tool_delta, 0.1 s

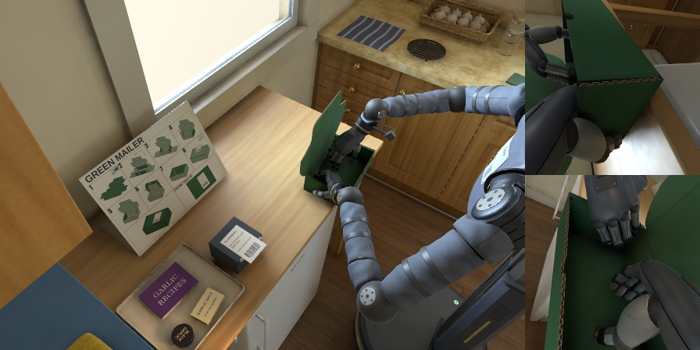R 292 1030 938, 0 100 0, -87 0 -49, 52, tips 15 13 124, 21 81 126, 4 81 125, -12 82 122, -27 83 109. L 186 1043 824, -63 71 32, -46 -1 -89, 4, tips 13 -38 123, 21 -56 124, 4 -57 124, -12 -58 121, -28 -59 109. Base. Camera 1957, 0 76 65, 100 0 0

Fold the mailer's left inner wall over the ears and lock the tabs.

R498502501500500505499t500500499i500500500m500500500r500500500l499500500 L493498507504499504496t506470485i499514494m501508496r500503499l500500500 B500500500
